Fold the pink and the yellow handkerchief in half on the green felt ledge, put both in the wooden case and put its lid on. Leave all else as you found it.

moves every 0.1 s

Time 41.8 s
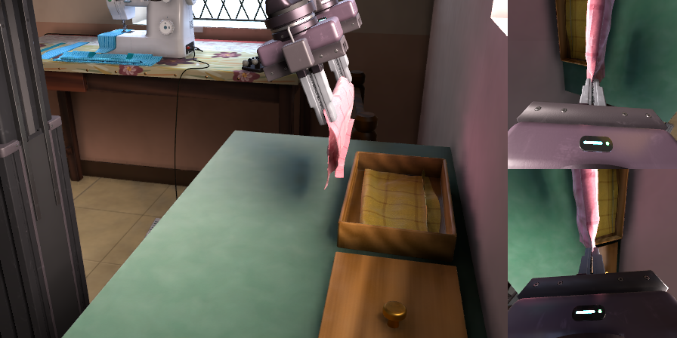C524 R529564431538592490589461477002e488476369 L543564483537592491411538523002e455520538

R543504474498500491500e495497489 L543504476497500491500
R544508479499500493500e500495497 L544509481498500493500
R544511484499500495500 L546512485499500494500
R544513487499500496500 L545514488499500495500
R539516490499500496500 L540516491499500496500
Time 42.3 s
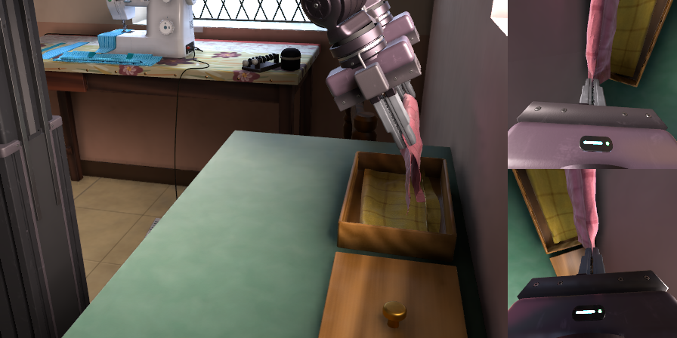C524 R555569420548587487584450478002e488475368 L568569472548587487416550522002e477515540

R530518492 L531519493499500496500
R512523497 L513524498500500499500
R494527502501500502500 L496527503501500502500
R481528505502500506500e499512511 L483529505502500506500
R475528506503500510500e499511511 L476528507503500510500
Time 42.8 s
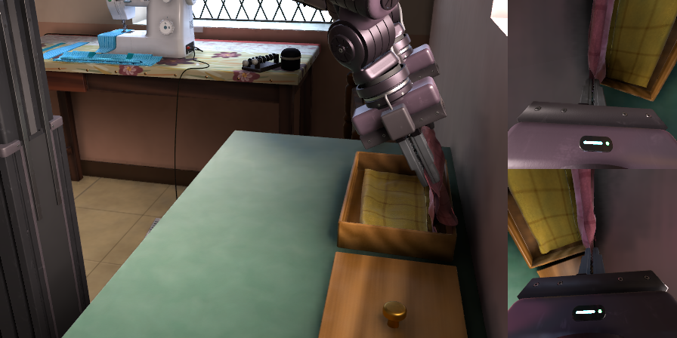C524 R560582419546588488585452478002e489480375 L574582471546588488415547522002e482514536

R474528506504500512500 L473528507503500512500
R473528507504500513500 L473528507503500513500
R473527507503500512500 L474527507504500512500
R474525506503500512500 L475525507504500512500
R479519505503500509500 L479519506503500509500
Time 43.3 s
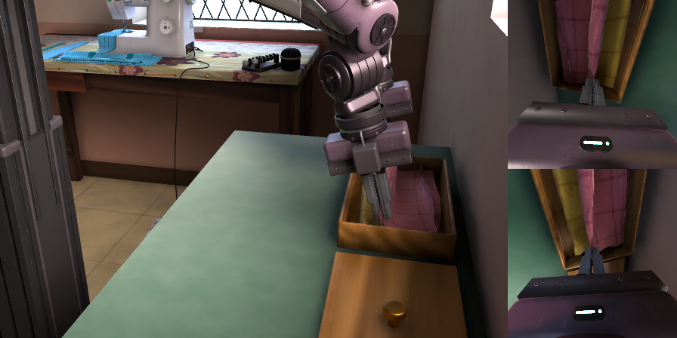C524 R546598423524597494594475475002e487488381 L559598475524597494406525525002e480517530

R486512503502500506508 L486512503502500506510
L493505501501500503508
R498499500500500501518 L499499500500500501518
R500497499 L501498500
R501497499 L501498499
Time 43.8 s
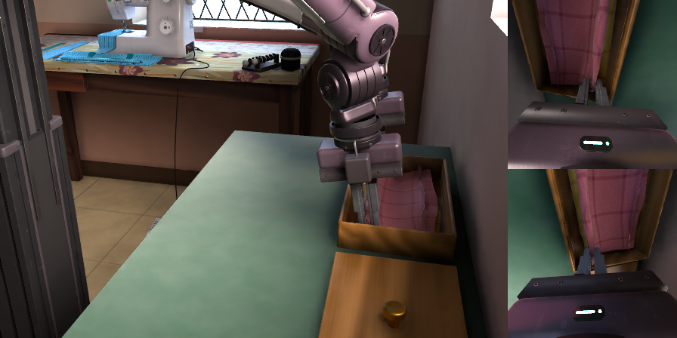C524 R543601424519598495595481475014e487489382 L556601476518598495405519525013e480518528

L500498499
hold
hold
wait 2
R499493499 L499492500
R499485499500500500503 L498484500500499500507
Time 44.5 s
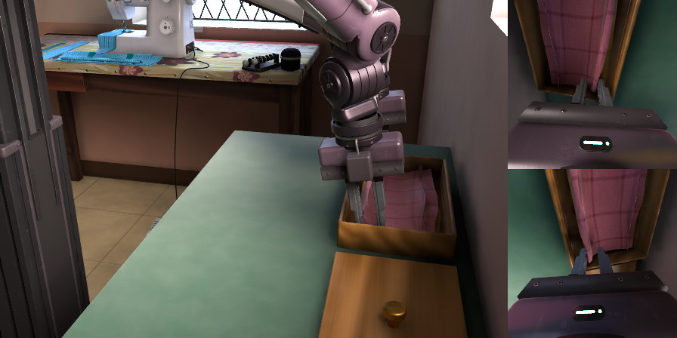C524 R543600424519598495595481475020e487489382 L557600476518598495405519525020e480518528

R498478497501502500500 L497477500500498500500
R498474495501505499506e502487485 L495474500499496500515
R498479488502510498500 L491478502498490501500
R497488482504514498504 L488485505498485501523
R496496478505518498500 L486491506497481501500e479507493
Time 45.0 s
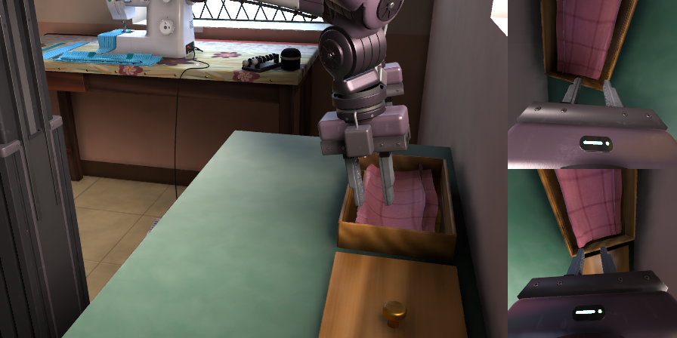C524 R543589419520598496590480461030e486484372 L553588477518598495402519510044e473520527

R497500476505520497504 L484495506497479501508e477507493
R497502476505521497500 L483497506497479501500
R497501476505521497504 L484497507496479501509
R497501477505520497500 L484497507496479501500
R498501477505521496504 L484497506496479501509
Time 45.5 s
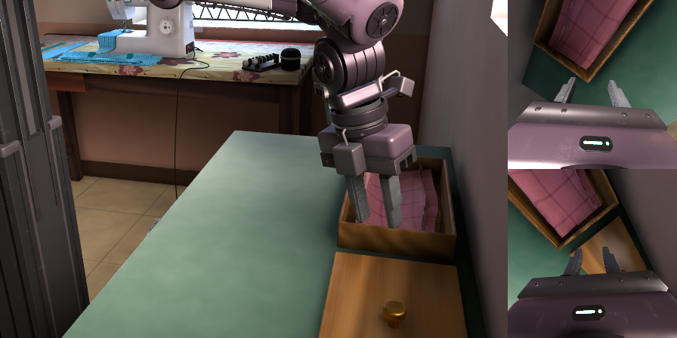C524 R542590406524597497566481427038e477486361 L545586481518598495406516469061e459523525

R497501476505521496500 L484496506496478501500
R497501476505521497503 L484496507497478501508
R497501476505520497500e487501488 L484497507497479501500
R497501476505520496504e487500489 L484497507496479502509
R497501476505521497500 L484497507496479502500
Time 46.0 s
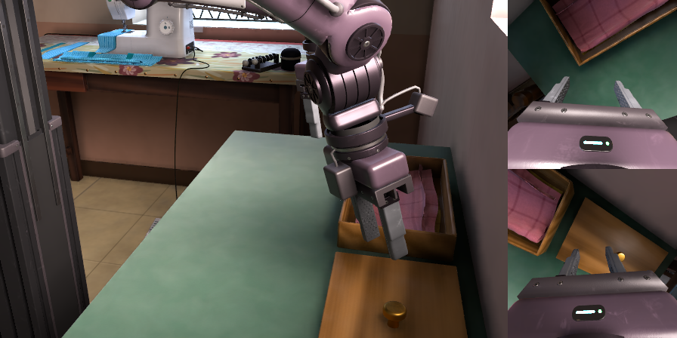C524 R541591392529596495530486406049e468488353 L536585485517598496428510432087e446523524

R497501477505521497504 L484497507497479501508
R497501476505521496500 L484497507497479501500
R497501476505520496500 L484496506496479501505
R497501478505519497500 L484497506496480501500
R497501480505518498500 L486497507497482501500
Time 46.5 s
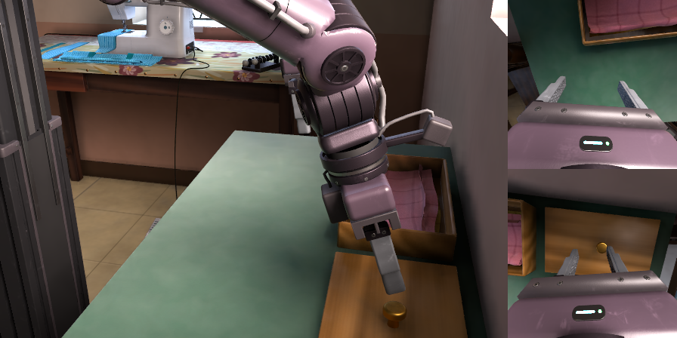C524 R539592379532594493490496401053e460489348 L528583488517598495461502408100e435521523

R498500485504514498500 L490498505498486500500
R499499490502509498500 L493499503499491500500
R499499496 L496499503499496500500
R499499500500501500500
L500499500500500500500
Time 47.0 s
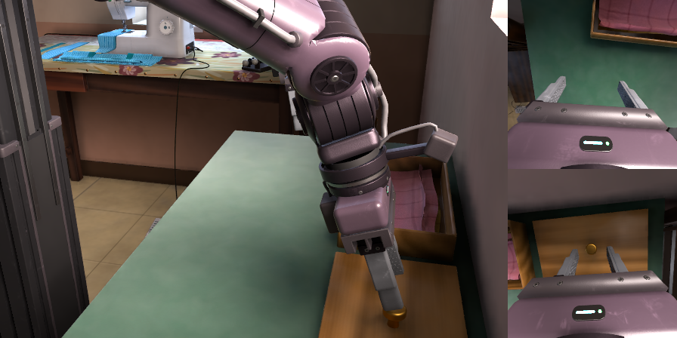C524 R539592373533594491475500403053e457490346 L524582490517598495475500403100e431520523

L500499500
L499500501
hold
R499499502
hold
R500499502
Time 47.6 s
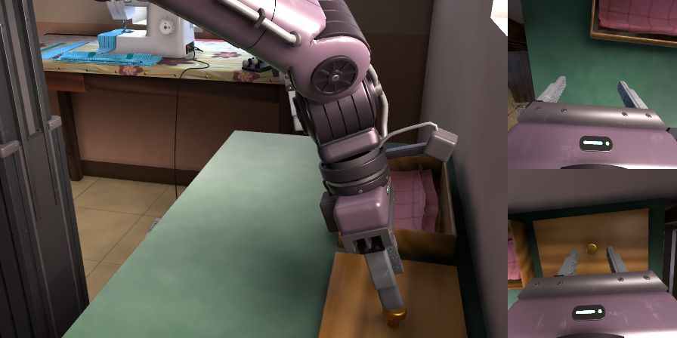C524 R539592374533594491475500403053e457490346 L525582490517598496475500403100e431520523

hold
hold
hold
R500505500
R501511500e506503505
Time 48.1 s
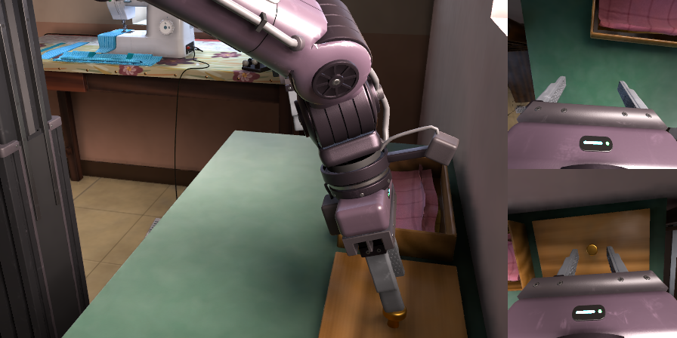C524 R539594374533594491475500403053e457490347 L525582490517598496475500403100e431520523

R502517500e508505508
R503519499e508507511
R502517500
R501512500
R500506500
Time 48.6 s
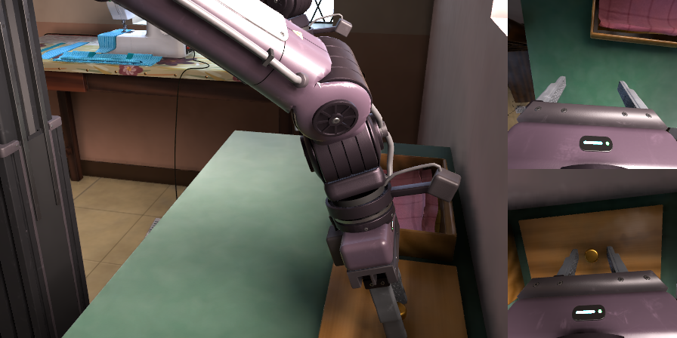C524 R541602373533594491475500403053e461494352 L525582490517598496475500403100e431520523

hold
hold
R499498501500500500460
R499499501500500500460
R500499500500500500460
R499499500500500500460
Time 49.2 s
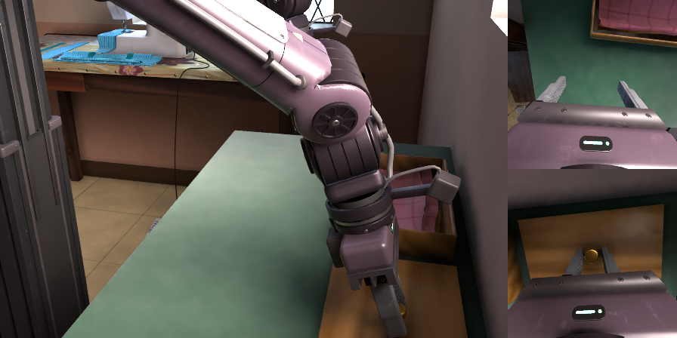C524 R541603373533594491475500403035e461494352 L525582490517598496475500403100e431520523

R499499501500500499465
R499499500
hold
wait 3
R498492501
R497483501
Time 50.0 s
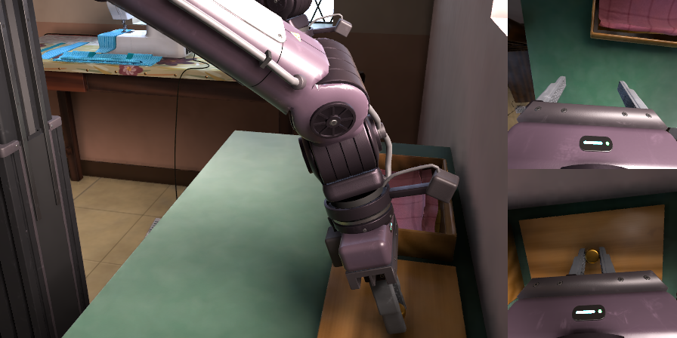C524 R541602374533594491475500403025e460493351 L525582490517598496475500403100e431520523

R497471502500500500500
R496465504
R499470516
R503480529e511499505
R508490541e519505515
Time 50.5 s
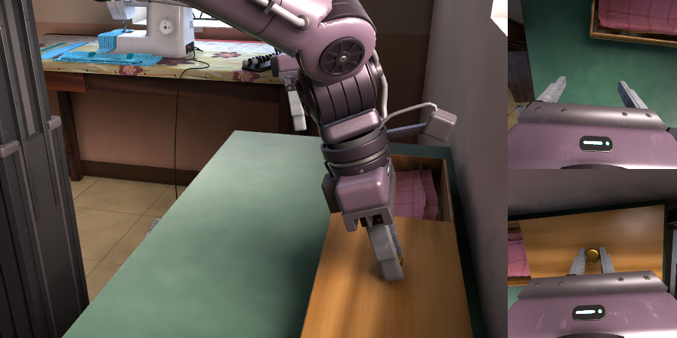C524 R540588378533594491475500403025e459490347 L524582489517598496475500403100e431520523

R511496547e522510523
R511498550500501500500e522512528
R510498550e522512531
R509498550e521511533
R509498549e520510535
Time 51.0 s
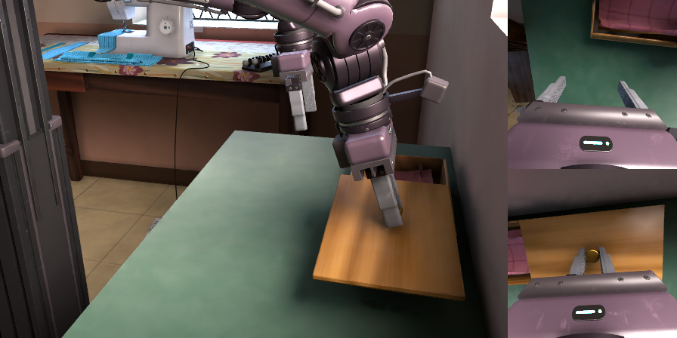C524 R547587407533594491474500403025e471496363 L525582490517598496475500403100e431520523

R510498549e520508537
R510498549500501499500e519506539
R511497549e518504541
R510498547e516502543
R510501543e514499543
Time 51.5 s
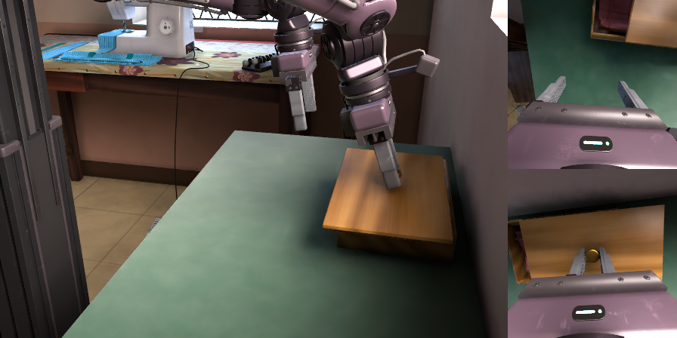C524 R553587434533594490473500404025e480499384 L525582490517598496475500403100e431520523

R510503537
R508503526
R505502516
R502500506
hold
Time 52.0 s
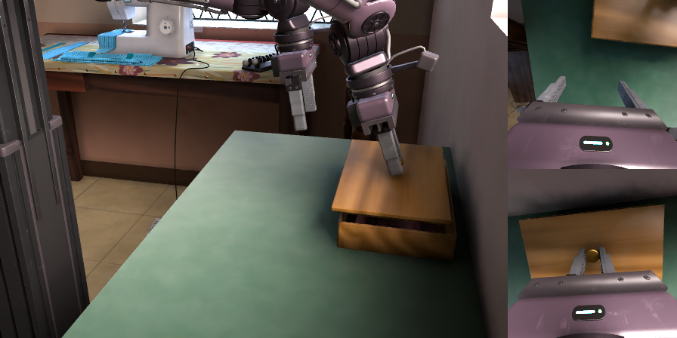C524 R557589448533594490473500404025e484498399 L525583490517598496475500403100e431520523

hold
hold
R498499500
hold
R499500499500501501500
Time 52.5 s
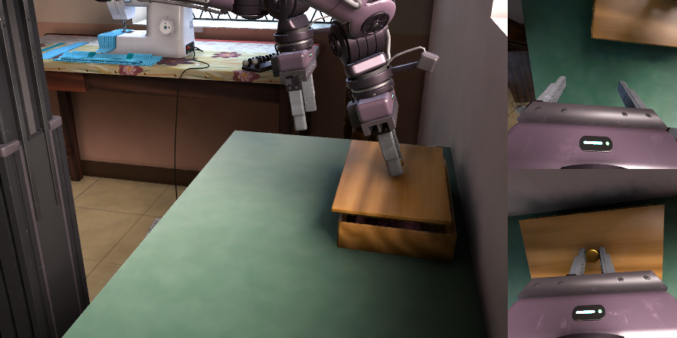C524 R557589448533594491473500404025e483498399 L525583490517598496475500403100e431520523

R499502498499501503500
R498504498499500504500
R498504499
R499503501
R499501505
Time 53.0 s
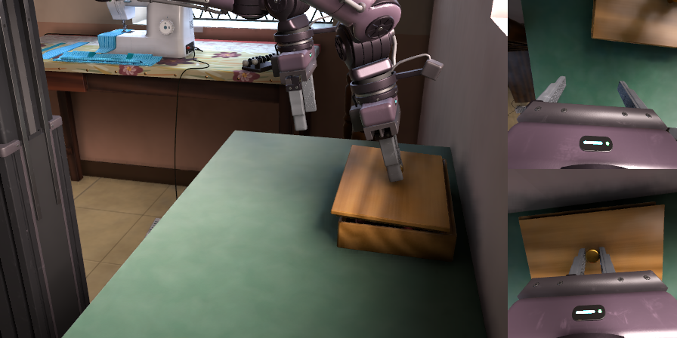C524 R557592447529595489472498404025e484497404 L525583490517598496475500403100e431520523

R500499506501500500500
R500499503502500501500
R503499498
R507498496
R506499497500500499500 L499499499
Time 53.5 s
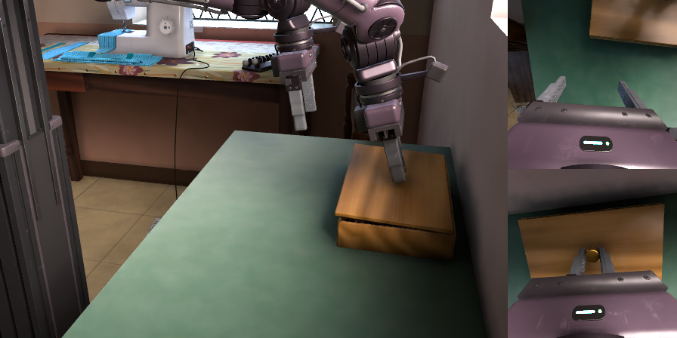C524 R559593448528596491473499404025e485496407 L525583490517598496475500403100e431520523

R502500498500500497500
R497502498499500496500
R495503498499500497500
R496503499500500498500
hold
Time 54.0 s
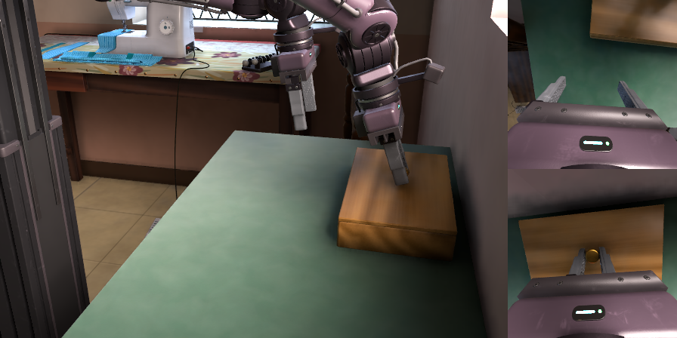C524 R560593448533594490473500404025e484497405 L525582490517598496475500403100e431520523

hold
hold
R497503499500500501528
R497502499500500501535
R497501499
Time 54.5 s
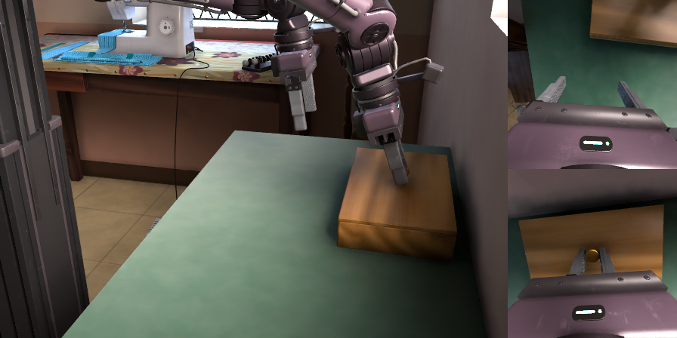C524 R560593448533594490473499404025e484497405 L525583490517598496475500403100e431520523

R497499499
R496495499
R495488499
R493479500
R490472500e502498482
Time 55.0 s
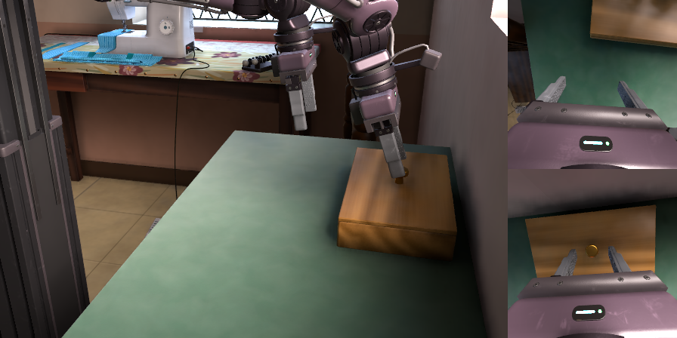C524 R558587449533594490473500404060e484498401 L525582490517598496475500403100e431520523

R484470495e499500476
R477469490e493504471
R471468485e488507470
R468470483e485509474
R474476486e487508483
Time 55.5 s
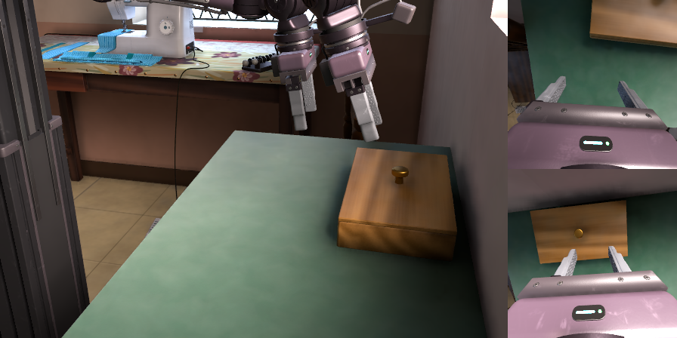C524 R544570442533594490473500404060e479501385 L525582490517598496475500403100e431520523

R481483490e491505491
R490491495
R496497498
hold
hold
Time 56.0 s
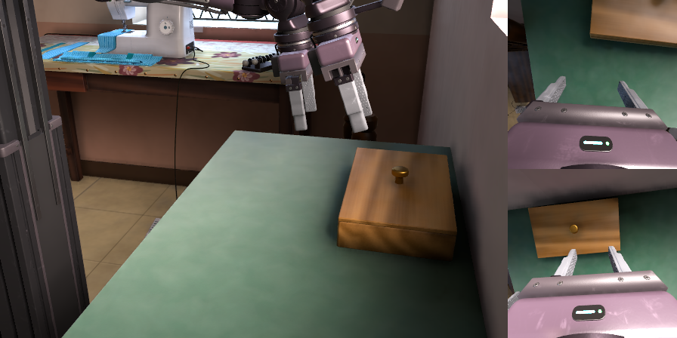C524 R541567440533594490473499404060e476502383 L525583490517598496475500403100e431520523

hold
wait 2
R498500498
hold
R499499499
hold
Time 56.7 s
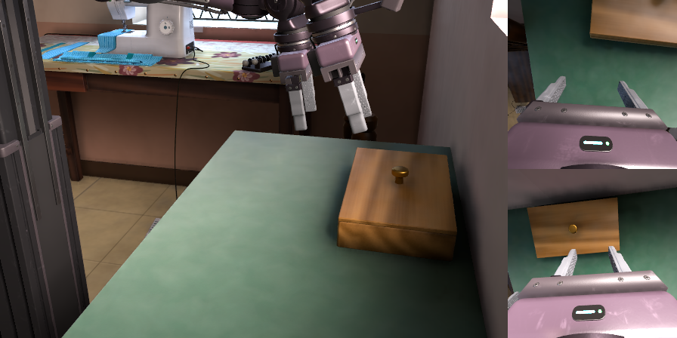C524 R541567440533594490473499404060e476502382 L525582490517598496475500403100e431520523

hold
hold
hold
hold
hold
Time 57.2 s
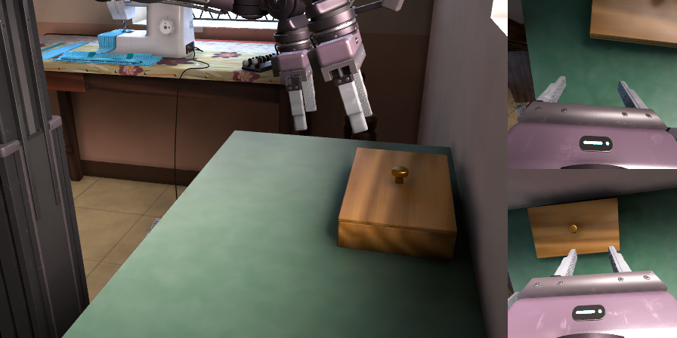C524 R541567440533594490473499404060e476502383 L525582490517598496475500403100e431520523

done
